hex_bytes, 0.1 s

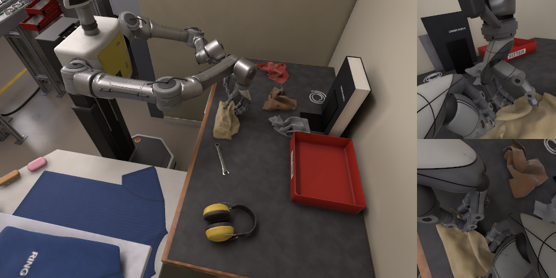R 102 830 853, -59 79 -16, 74 61 28, 53, tips 13 16 134, 25 86 135, 7 86 135, -11 86 131. L 105 811 930, -8 91 -40, -94 6 33, 0, tips 18 -47 133, 25 -57 135, 7 -58 135, -11 -53 131. Base. Camera 1820, -1 78 62, 100 1 0

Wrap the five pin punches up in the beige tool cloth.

8007FB7F88008008007BE800800800800800800800800800800800800800800800800800800FFF800800800800800800800800800800800800800800800
